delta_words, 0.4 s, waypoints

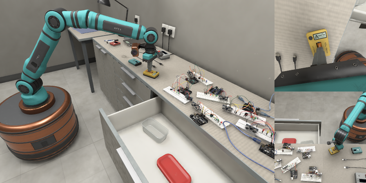R 81 498 967, 0 100 0, -57 0 -82, 0. Camera 756, 0 57 82, 100 0 0

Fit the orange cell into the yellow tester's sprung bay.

R right 8 up 12 near 6 cw 6
